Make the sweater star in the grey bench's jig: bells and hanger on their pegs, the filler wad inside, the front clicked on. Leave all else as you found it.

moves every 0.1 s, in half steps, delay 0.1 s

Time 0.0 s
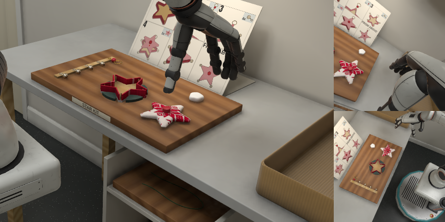C528 R525609500500600499574501567136t521485675i530648677m506649678r482650673l460647646e408510459

hold
R500504500
R500516500e500518500
R498534499e498536499
R498546499e500544500
R500550500e504542502
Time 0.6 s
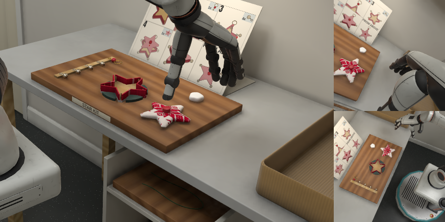C528 R525616500500600499574501567136t521485675i530648677m506649678r482650673l460647646e408516459

R500550500e504542502
R500542500e500542500
R499540497e498542499
R499538497e498542499
R500534500e498542499
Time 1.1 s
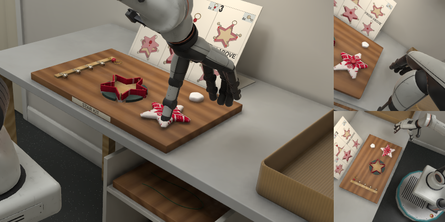C528 R525629500499600499574501567136t521485675i530648677m506649678r482650673l460647646e409527460

R500522500e494538499
hold
hold
R500500500
hold
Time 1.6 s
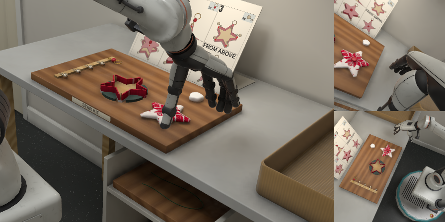C528 R525632500500600499574501567136t521485675i530648677m506649678r482650673l460647646e408532459

hold
hold
Ri498500500m500486500r500495501
Ri495500500m500451489r500467498l502482507
Ri493500499m502422457r502419471l506440504
Ri494500499m503432436r503417436l510412472
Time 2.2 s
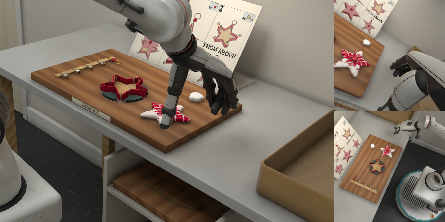C528 R525632500499600499574501567117t521485675i525648677m505597664r483608669l463622654e408532459

Rm503465447r503448428l508432436
Rr501487452l503470440
Rm500497490r501500482l501498469
Rm500500493r500501495l500503492
Rt500501500i500493502r500500498l501501495
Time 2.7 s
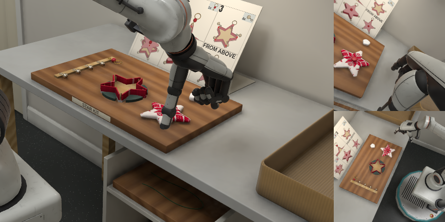C528 R525632500500600499574501567099t521484675i522648676m508561608r486557595l470555589e408532459

R496506505498500504500t500507501i500486502
R488516512496500505500t500512502i500482502
R477526527492498509500t500515501i500486500
R465534542488498512500t500513500i500488500
R453536554488498512500t500510500i500488500
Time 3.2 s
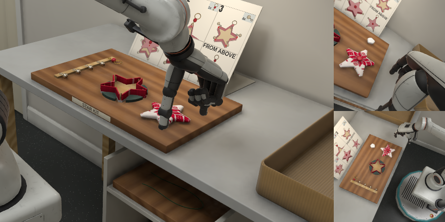C528 R520637505493600493573510567072t522501677i522626678m508562605r486557594l470555585e411532459

R440532564491498511500t500511500i500487500
R430518572495498507500t500512500i500488495
R421506579499496502500t500510500i500488488
R414500585t500509499i501488479
R407498591504496500500t500509495i502490484
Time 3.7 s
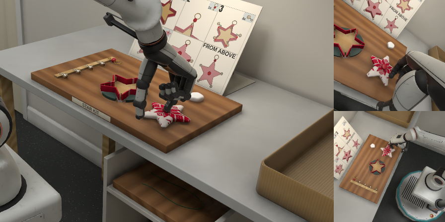C528 R500642525488599487571517568046t522516677i522604665m508562605r486557594l470555585e408532455

R404500592505496498500t500511487i502490491
R401500595505496498500t501510483i502490499
R399498598506496501500i501488500
R400498596506496501500t501508490i500495500
R402500597t501511495i500494500
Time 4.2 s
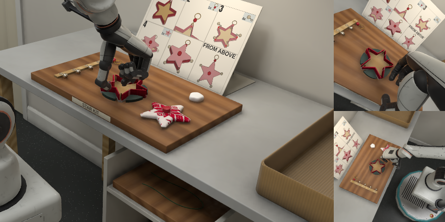C528 R474642551492599489569513571023t523531658i525589657m508562605r486557594l470555585e410533450

R403500595506498501500
R410500588507496499500t501507499
R416500579509496499500t501506499i500498499
R424502572512496497500t500498499i500497498
R431504564515498491500t501504497i502492496m500500498r500500497l500500498
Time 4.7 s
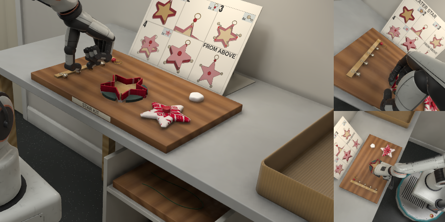C528 R450642575497600495567506574010t524543654i525586657m508562605r486557594l470555585e416532459

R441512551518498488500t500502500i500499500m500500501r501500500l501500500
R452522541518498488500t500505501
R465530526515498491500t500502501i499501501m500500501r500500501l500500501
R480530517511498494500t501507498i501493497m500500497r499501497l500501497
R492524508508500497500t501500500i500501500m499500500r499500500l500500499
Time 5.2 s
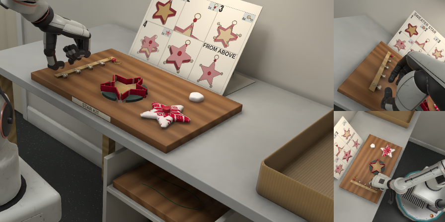C528 R439647586508600506566490575005t524546654i525584656m509562605r486557594l470555585e416532465

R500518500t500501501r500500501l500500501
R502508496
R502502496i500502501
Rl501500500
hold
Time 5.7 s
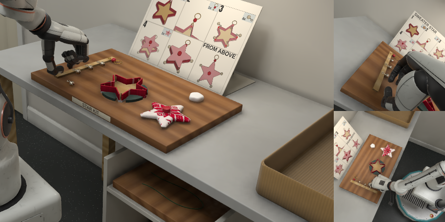C528 R438651587508599509566488574004t525548655i526586657m508562605r486557594l470556585e416532468

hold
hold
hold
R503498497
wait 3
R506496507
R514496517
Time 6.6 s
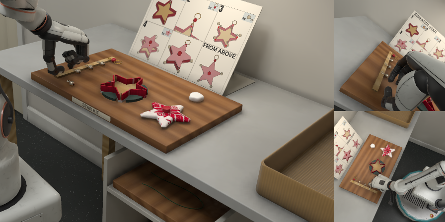C528 R439651587508599509566488574004t525548655i526586657m508562605r486557594l470556585e416532468

R524496525
R530496532
R530498532
R525502528
R514504517
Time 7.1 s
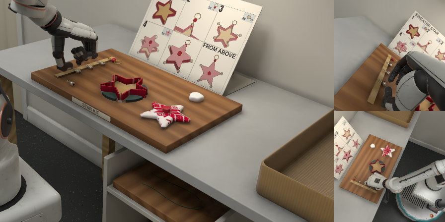C528 R445651595508599508566489574004t525548655i526586657m508562605r486557594l470556585e417533476

R506502507
hold
hold
hold
hold
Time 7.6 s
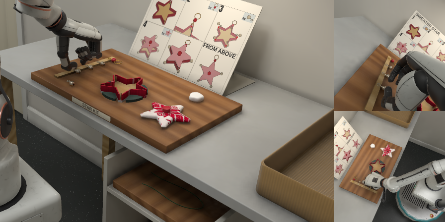C528 R446651597508599509566488574004t525548655i526586657m508562605r486557594l470556585e417533477

R500504496i501500500
R499508493
R500510496
R501508498
R501508498i499500500
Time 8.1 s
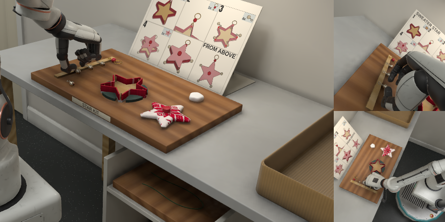C528 R446653596508599509566488574004t525548655i527586657m508562605r486557594l470556585e417533478

R501508498
R501510498
R501510498i499500500m501500500
R501508498
R501506498
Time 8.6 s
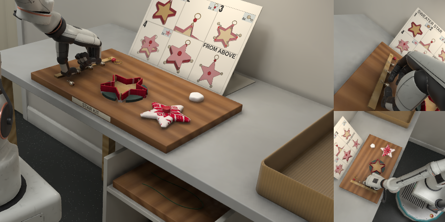C528 R446656596508599509566488574004t525548655i526586657m508562605r486557594l470556585e417534480

R501504498
R501504498
hold
R501502498
R501498498
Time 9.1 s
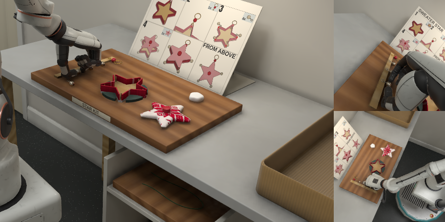C528 R446658596508599509566488574004t525548655i525586657m509562605r486557594l470556585e417534481

Rt500499500
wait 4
R499498497
R497498497
R497500497
R499502497t500503500i500497500
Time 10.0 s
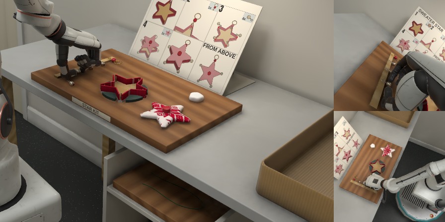C528 R446658596508599509566488574005t524547655i525586657m509562605r486557594l470556585e417534481

R501502498496500505500t500505500i500495500
R503502499492500508500i500495500
R502502501493500506500t500499500i500499499
Rt500500499i500497498m500500498r500500498l500500498
R501500498t501501499i501497498m500500496r500500496l500500496
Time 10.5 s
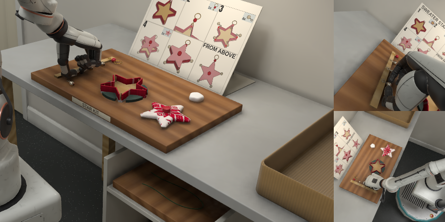C528 R446658596504600505566494575001t524550654i525583657m509561605r486557594l470556585e418534482

Rm500500495r500500496l501500496
Rt500502499m500500495r500500496l501501496
Rm500500495r500500496l501501496
R501498498m500500496r500501496
R501490498m500501496r500501497l500501497
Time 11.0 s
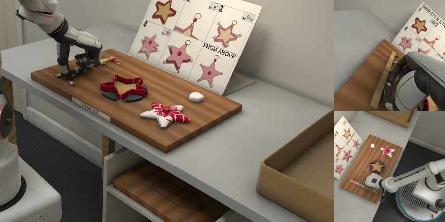C528 R446658596505600504566494575001t524550654i526582656m509562597r486557587l470557578e418534482

R501480498
R504468495499500502500r499502498
R512460492497498503500
R533460484492496508500
R556466472489492511500
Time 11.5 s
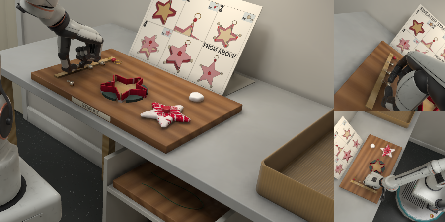C528 R447651595503600503566496575002t524550654i526582656m509563594r486559584l469558576e418533476

R579478458490488509500
R593486451494486504500
R594494447497486501500
R587498448501486498500
R585498449501488498500
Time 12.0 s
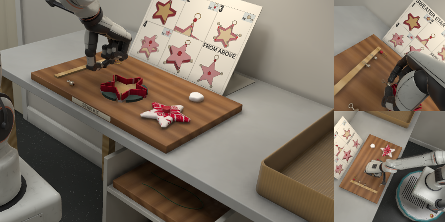C528 R469647583497600497557504582002t524550654i526582656m509563594r486559584l469558576e421532470

R584500451501488498500
R584498451501488498500
R581500452501488498500t501503500
R576504454504488495500
R567510459507490494500
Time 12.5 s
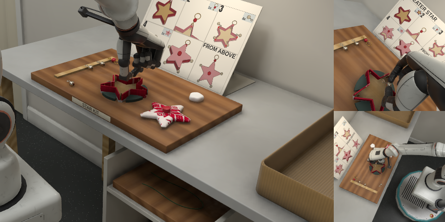C528 R492647570498600498547502588001t524550654i526582656m509563594r486559584l469558576e424533470

R554514464510492491500
R537518474510494491500
R518516484506498496500
R504510495
R498506499
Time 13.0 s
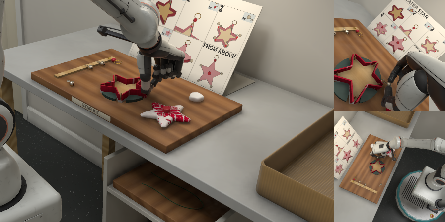C528 R503651564502600506542494591001t525550655i526582656m509563594r486559584l469558576e427533471

hold
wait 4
R498498499
hold
R498498499
hold
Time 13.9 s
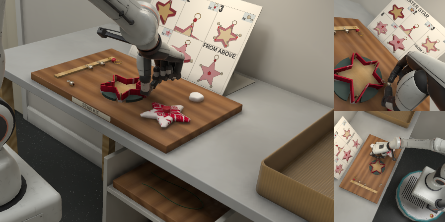C528 R503652564503600505542494591001t525550655i526582656m509563594r486559584l469558576e427533471

hold
R497500497
R496504494
R496506494
R499504497
hold
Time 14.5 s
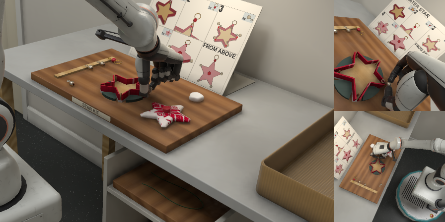C528 R502653564503600505542494591001t525550655i526582656m509563594r486559584l469558576e427533471

R501500498
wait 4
R499500497
hold
R498502499
R498502499
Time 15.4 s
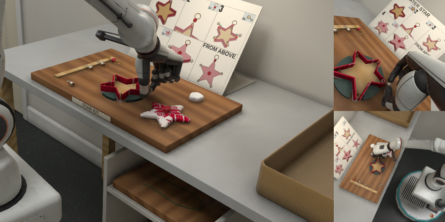C528 R502653563503600505542494591001t525550655i526582656m509563594r486559584l469558576e427533471

R498506499
R501506498
R501506498
hold
hold
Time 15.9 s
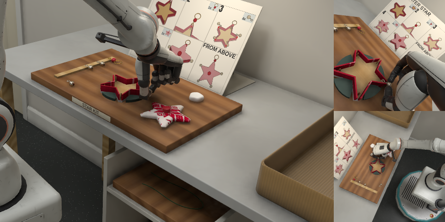C528 R502655563503600505542494591001t525550655i526582656m509563594r486559584l469558576e428533471

hold
R498502499
R498506499
R498510499
R501510498
R501510498
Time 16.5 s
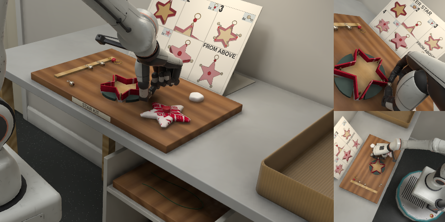C528 R502657564503600505542494591001t525550655i526582656m509563594r486559584l469558576e429533472

R501506498
R498502499t500502499i500499500
Rt500500501i500499500
Rt500499500i500501500
Rt500498500i500502499
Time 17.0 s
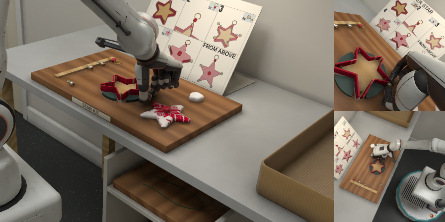C528 R502658563503600505542494591002t524550655i526583657m509563594r486559584l469558576e429534473

Rt500497500
hold
Ri500501500
hold
hold
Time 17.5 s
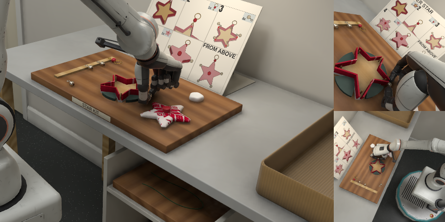C528 R502658563503600505542494591005t524548654i526585656m509563594r486559584l469558576e429534473

R501490498t501498501
R501480498
R499468497t500499500m500500503r500499503l500499502
R496462500t499501500i499501501m500499511r500498510l501498509
R481466503495504502500i499500501m500500509r500499505l500499504
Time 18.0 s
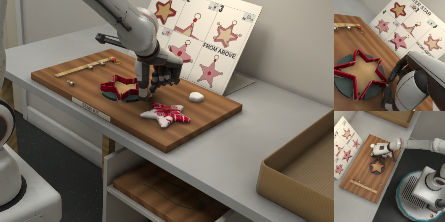C528 R502653563503600505542494591006t525546655i526585656m509562596r486558586l469557577e426533470

R466474507489508506500m500500503r500500503l500500502
R459478511489510506500m500500503r500500502l500500502
R450484511492512503500l501500502
R439494511495516502500l501500502
R434498513497518503500r500500501l501500501
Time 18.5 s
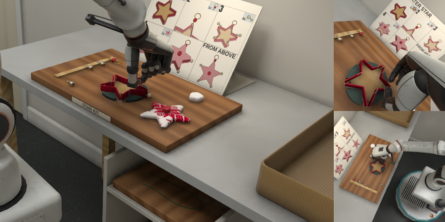C528 R491648566500600498550502587005t524547655i525586657m509561605r486557593l469556584e420532466

R434498513498516504500
R433498510499516502500
R431500510499518502500
R432500512499518502500
R432500512499518502500
